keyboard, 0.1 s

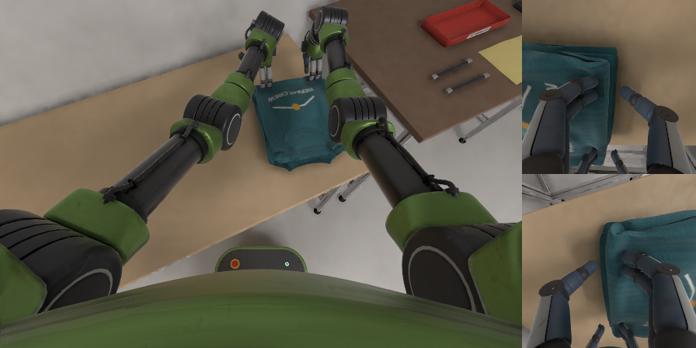R 185 659 710, 2 100 -9, 27 -9 -96, 31, tips 0 -25 145, 12 24 146, -12 24 147. L 10 658 673, 2 100 -9, -18 10 98, 31, tips 0 25 145, 12 -24 147, -12 -24 147. Base. Head 0 66. Camera 740, 0 91 40, 100 0 0

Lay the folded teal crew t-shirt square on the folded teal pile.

R> r1 x1 L> r1 x2
